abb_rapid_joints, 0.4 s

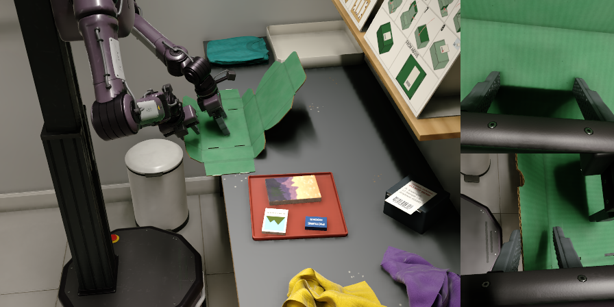R joints 8 46 -79 110 1 -33 -10, 254 -10 841, 31 51 -81, 93 1 36, 38. L joints -3 24 -53 98 13 -64 45, 368 70 818, 36 0 -93, 1 -100 0, 90. Torso joints 890. Base. Camera 277 -1600 1870, 5 82 -57, 100 -9 -4
T_ROB_R: MoveAbsJ [7.7,45.6,-79.4,109.9,1.1,-33.0,-10.2], vmax, fine, tool0;
T_ROB_R: g_MoveTo 37.5;
T_ROB_L: MoveAbsJ [-3.0,23.8,-52.6,97.6,13.3,-64.3,44.7], vmax, fine, tool0;
T_ROB_L: g_MoveTo 90.1;
Set_torso [890.5];
Set_base [0.0,0.0,0.0];

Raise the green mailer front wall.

T_ROB_R: MoveAbsJ [14.9,41.9,-68.7,106.6,-33.9,-31.6,16.9], vmax, fine, tool0;
T_ROB_R: g_MoveTo 36.2;
T_ROB_L: MoveAbsJ [-3.6,23.3,-51.4,96.3,11.6,-63.5,44.6], vmax, fine, tool0;
T_ROB_L: g_MoveTo 90.2;
Set_base [0.1,0.1,0.0];
